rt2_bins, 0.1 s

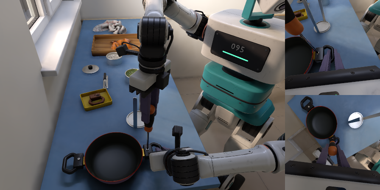R 542 -41 231, 0 0 -100, -97 -23 0, 28. L 500 -12 44, -38 -60 -70, -85 53 0, 13. Base. Camera 856 266 660, -53 -57 -63, -74 67 2

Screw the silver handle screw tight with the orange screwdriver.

0 128 128 130 127 128 120 218 128 128 128 128 128 128 254 128 128 128
